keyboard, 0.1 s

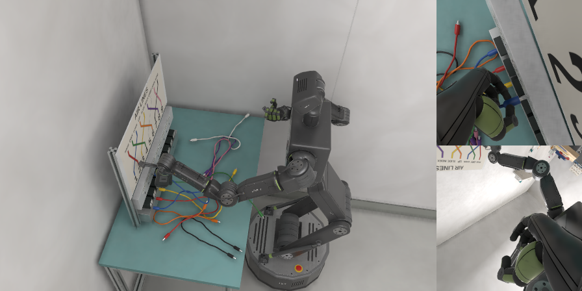R 231 1429 1451, -17 -98 -8, -47 15 -87, 17, tips 17 24 107, 17 69 108, 6 44 74, -10 40 66, -21 39 59. L -304 1579 1140, -19 62 76, 10 -76 64, 2, tips 17 -35 107, 18 -58 109, 7 -45 62, -10 -43 56, -22 -42 51. Base. Camera 1746, -1 77 64, 100 2 0

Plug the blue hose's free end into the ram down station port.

L> x1 thumb 0 -3 -3 index 1 3 -3
